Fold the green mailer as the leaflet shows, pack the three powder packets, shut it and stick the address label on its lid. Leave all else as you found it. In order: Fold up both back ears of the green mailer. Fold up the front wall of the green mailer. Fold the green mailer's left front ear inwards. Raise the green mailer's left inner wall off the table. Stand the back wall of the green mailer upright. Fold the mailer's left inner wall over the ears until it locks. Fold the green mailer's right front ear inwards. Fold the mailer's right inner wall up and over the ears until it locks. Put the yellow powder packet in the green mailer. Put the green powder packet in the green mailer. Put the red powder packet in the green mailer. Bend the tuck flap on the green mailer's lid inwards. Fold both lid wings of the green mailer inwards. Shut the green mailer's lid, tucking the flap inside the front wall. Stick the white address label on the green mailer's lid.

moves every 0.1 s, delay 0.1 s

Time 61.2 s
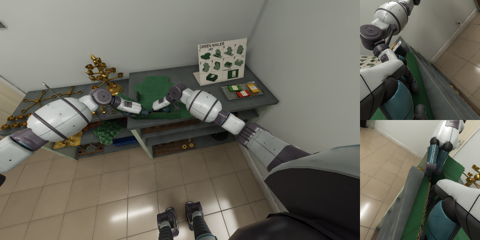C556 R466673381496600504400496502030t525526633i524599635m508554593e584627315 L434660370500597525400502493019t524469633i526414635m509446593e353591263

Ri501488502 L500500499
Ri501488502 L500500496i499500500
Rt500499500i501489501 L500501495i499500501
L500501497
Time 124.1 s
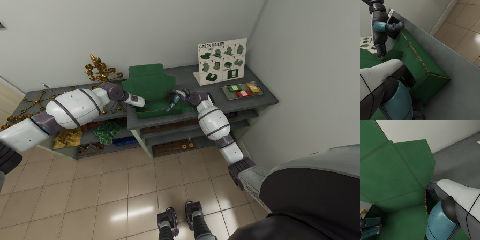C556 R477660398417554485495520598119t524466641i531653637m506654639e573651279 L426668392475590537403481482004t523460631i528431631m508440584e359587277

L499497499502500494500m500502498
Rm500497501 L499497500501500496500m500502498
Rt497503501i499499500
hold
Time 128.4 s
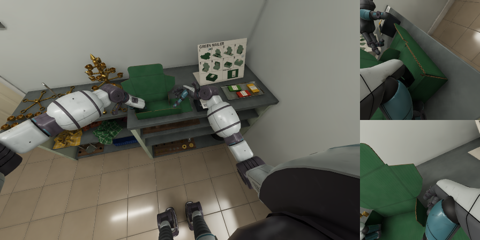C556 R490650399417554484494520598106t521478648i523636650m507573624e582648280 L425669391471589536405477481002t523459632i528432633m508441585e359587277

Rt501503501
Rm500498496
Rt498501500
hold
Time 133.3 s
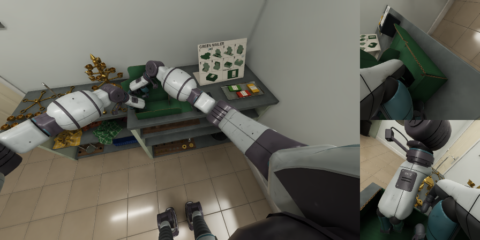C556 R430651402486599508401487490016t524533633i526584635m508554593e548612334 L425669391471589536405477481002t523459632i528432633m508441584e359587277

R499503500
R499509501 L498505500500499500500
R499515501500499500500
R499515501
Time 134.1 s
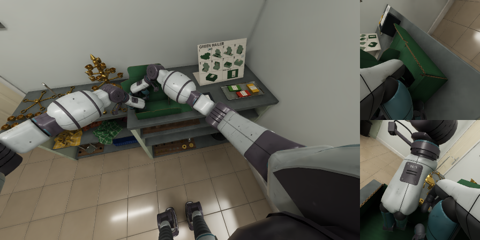C556 R429656403484598508402485489015t524533633i526583633m508554593e547614333 L425670391471589536405477480002t523459633i528432633m508441584e359587277

R501521500i499501504 Lt500501500i499500500m500500499
R501523500 L498505500i500499500m500501500
R501523500i499502505 Lt500501500m500501500e498498499
R501526500i499503506 L498502501i500498500
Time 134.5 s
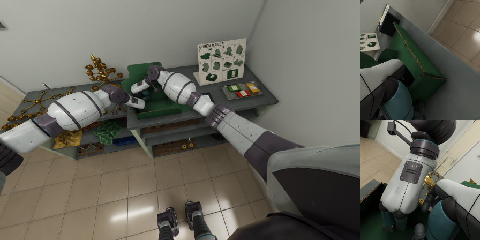C556 R429657403482598508402483489015t524533633i526582632m508554593e547615332 L425670391471589536405477480005t523461633i528432634m508440584e359588278

R501528500i499503507 L498501502t500503500i499496500
L498500502t501507501i498490501m500501501
R501524500i498504508 Lt502508500i499490501m500504506
R501511500i498504508 L498499503t501504500i499492501m500502504
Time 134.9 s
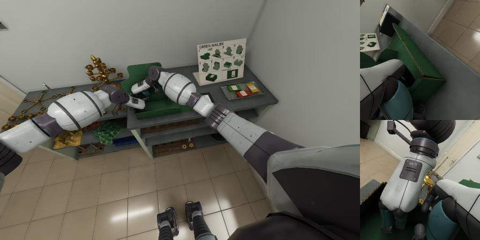C556 R429657404481598507402482489015t524533633i526583633m508554593e546616332 L424670391471589536405477480013t523466634i527424634m508441585e359587278

R501497501 L498499504t500499500m500503506
R499484501i499502505 L498498504t500497500
R498472502 L499497502t500497500m500502503
R500478500i501498497 L500497499
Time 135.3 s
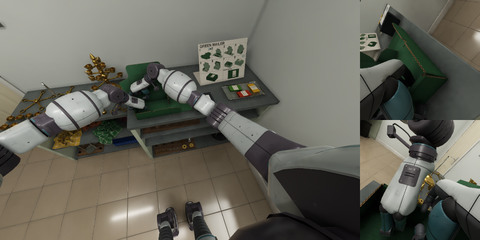C556 R430652402485599507402486489017t524532633i524587640m508554593e549614331 L425669390471589536405477480014t524467633i526419635m508445592e359586275

Ri501497495 Lm500500501
hold
hold
Ri500500499
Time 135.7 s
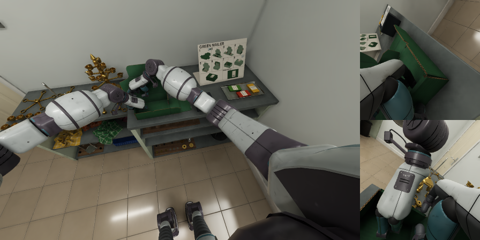C556 R430649403486599508401487489016t524532633i525584636m508554593e548612334 L425669391471589536405477480013t524465633i526419635m508445593e359586276

R500502499
L501502498
R501502498
hold
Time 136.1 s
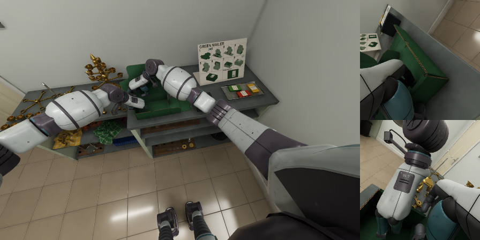C556 R430649403486599508401487489016t524533633i525584635m508554593e548612334 L425669390471589536405477480013t524465633i526419635m508445593e359586276

R500503500
hold
hold
R507498501 L492500501500499498500
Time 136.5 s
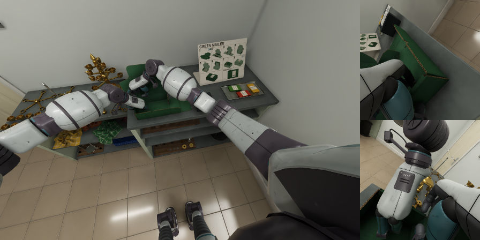C556 R430649402486599508401487489016t524533633i525584635m508554593e548612334 L425669390471589536405477480013t524465633i526419635m508445593e359586276

R518495503500499500500 L481499503499498496500m501501500
R525492505500498500500 L473498505499497495500
R525492505500498500500 L472498505499497495500
R519494504500498500500 L479499504499498497500
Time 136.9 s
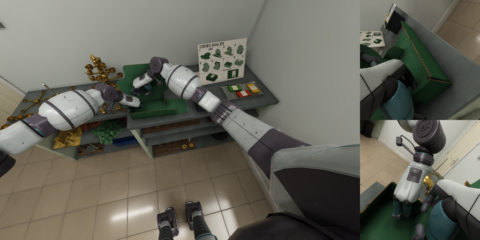C556 R438646404486599508402487487016t524533633i525584635m508554593e553612334 L417668392475591534404482477014t524466634i526419635m509446593e357586274

hold
hold
R500501500 Lt501498499m499500500
hold
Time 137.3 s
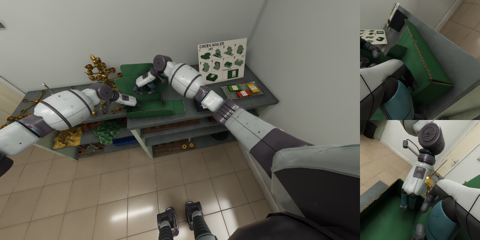C556 R441645404486599508402487486016t524533633i525584635m508554593e557612334 L413668393476591533404483476014t524466634i526419635m509446593e357586273

hold
hold
R500500500 L500500499
hold
Lt501497498m500501501
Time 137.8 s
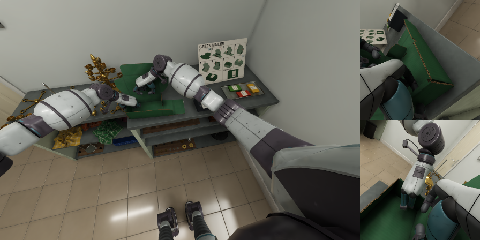C556 R442645404486599508402487486016t524533633i525584635m508554593e557612334 L413668393476591533404483476014t524466634i526419635m508445593e356586273

hold
hold
R518499498500507498500t500498500i500502500e523503496 L502495496500500499500t500500499i500497500
R537498495501514497500t500494500i499506500e543507491 L505488492500500498500t500504500i499494500m501501501
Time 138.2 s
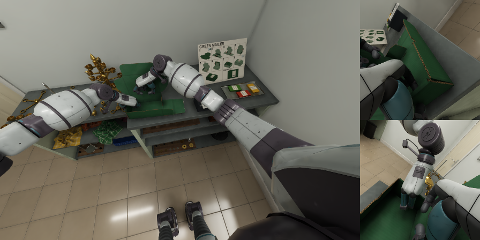C556 R442645404486599508402487487016t524533633i525584635m508554593e557611334 L413668392476591533404483476013t525466633i526419635m508446593e356586273

R546496494501517498500t500492501i499507500 L508481488501500498500t499505500i499494500
R546496494501517498500t500494500 L510477486501500497500t499505499e490489490
R543498493501517497500 L505477488499500495500
R540500491501517498500i500501500 L501478493498500492500t500501500m500499499
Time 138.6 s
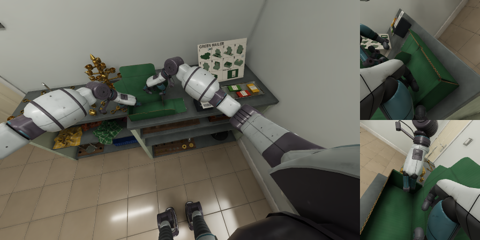C556 R461643403493599513401491512027t524525634i525591635m508554593e575615329 L416659388479592534404487476022t524472633i525412635m509446594e352583269

R538504486500517499500 L499480497496500489500m499499499
R536505480498516499500 L499480501494500488500t500499501
R532507473498516501500 L503484505494500492500
R529511468497516502500 L510491508493499496500
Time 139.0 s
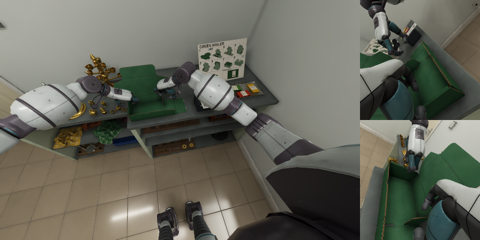C556 R478644395497599513407492536028t524525633i525591635m508554593e593618320 L417650386493596528403500476023t524472633i525412635m508446593e351581267

R527515464496516503500 L521499518490498497500
R526515462496516504500 L530504529488497496500e530503545
R526516461496516504500 L532516532490498497500e534507545
R524514464496515503500 L527521528494499499500
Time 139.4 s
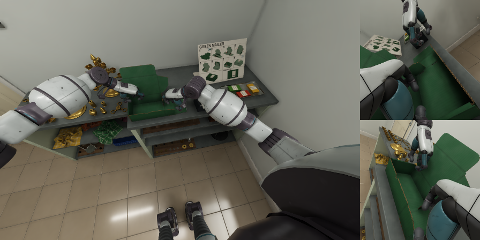C556 R490650379494599509419490558028t524525633i525591635m508554593e607625303 L427651395498599513404502473022t524471633i525412635m508446593e359582279

R514508477498509502500 L515516515
R504502492
L498500500
R498501500499500499500
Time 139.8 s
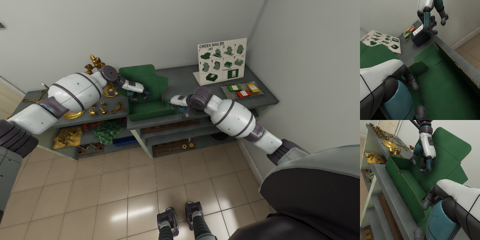C556 R495653371492599508427489567028t524525633i525591635m508554593e613628292 L432655400498599510404501473022t524471633i525412635m508446593e368584289

hold
R501501501500500500500
hold
R500500499
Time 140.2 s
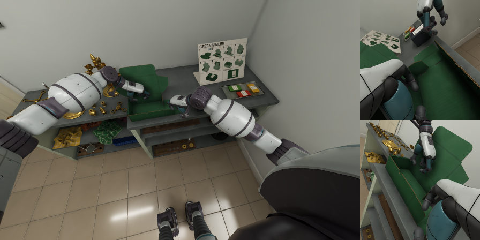C556 R495653371492599507427490568028t524525633i525591635m508554593e613628292 L432656400498599510404501473022t524471633i525412635m508446593e368584288

hold
hold
hold
L499500500
R499500500 L499499500
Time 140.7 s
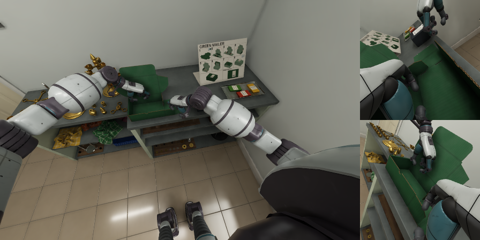C556 R494653370492599507427490567028t524525633i525591635m508554593e613628292 L432656400498599510404501473022t524471633i525412635m508446593e368584288

hold
R500500500
hold
R499503499 L499510499
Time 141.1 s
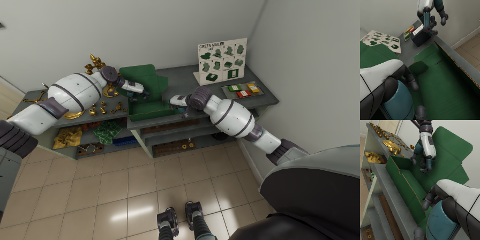C556 R494653370492599507427490567028t524525633i525591635m508554593e613628292 L432655400498599510404501473022t524471633i525412635m508446593e368584288

R497508497 L496528497
R496512496500501500500 L495541495500501500500
R495513496 L494540495500501500500e508515498
R495512496500501500500 L497534497e508512499
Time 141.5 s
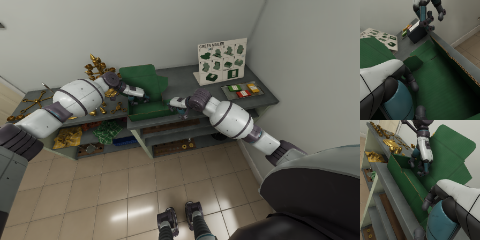C556 R493656369492599507427490568028t524525633i525591635m508554593e612630291 L431666399498599510404501473022t524471633i525412635m508446593e369589287

R496513496 L499530499e509512501
R497516502500501500500 L501524498
R498516516500502500500 L499519498
R494514527500505500500
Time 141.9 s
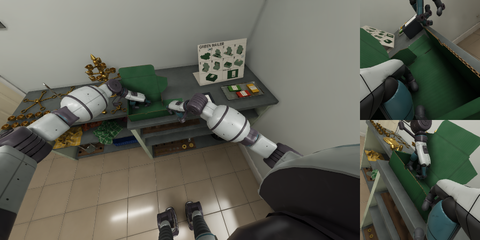C556 R491662370492599507428490569028t524525633i525591635m508554593e610632290 L430675400499599511404502473022t524471632i525413633m508446593e372593289

R487508532500507500500 Lt501498501i500502502m500500497
R479502529500509500500 Lt501495500i500504501m500501496
R473499522500510499500 Lt501494500i501505501
R470498513500510499500t500504500i500497500 Lm501500496
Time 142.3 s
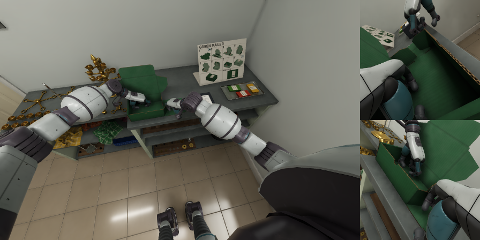C556 R487666380492599507435490575027t524525633i525591635m508554593e600636293 L430675400498599510404501473020t524470631i526413632m508446590e372593289

R471498503501512499500t500505500i500495500 Lt501497501i500503502m501500496
R474498498501513499500t500505500i501495500 Lt501498502m500500496
R476498495501513499500t500503500i501495500 Lt501500503i500501503m500500496
R478497495501511499500t500502500i501495500 Lt501501503i500500503m500500496
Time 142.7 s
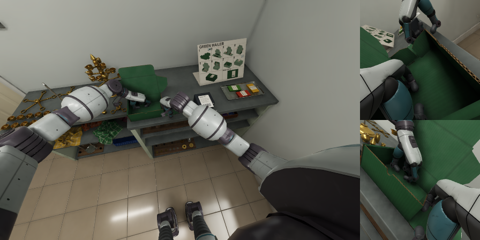C556 R475666382494600508449490586021t524529633i525587635m508554593e584642293 L430675400499599510404501473016t524467630i526416631m509446585e372593289

R479496494501509500500t500502500i500495500 Lt501503503m500499497
R480495493501508500500t500503500i500495500 Li500499504m500499500
R480496492500507499500t500503500i500501500 Lt501504503i499498504m500500502
R483498493500506499500t500504500 Lm500500504
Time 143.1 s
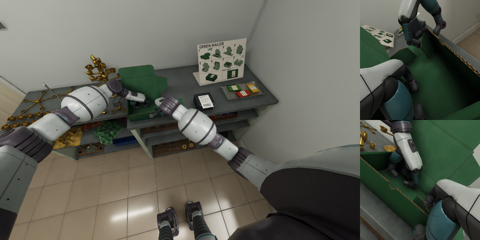C556 R467664380495599510462489592015t524532634i526581635m508555593e572646290 L430675399498599510404501473016t523467630i526416631m509445582e372593289

Rt500504500 Lm500500504
Lm500500504
R499501499t500503500 Li499497504m500500504
Rt500503500
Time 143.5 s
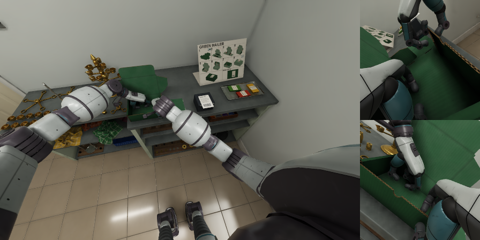C556 R464663378496599509467490594012t524536634i526583635m508555594e567648290 L430675399499599510404501474016t523467630i526417631m509445587e372593289

Li499496504m500500502
Lm500500502
Lt501504503
hold
Rt500501500
Rt500494500m501499498
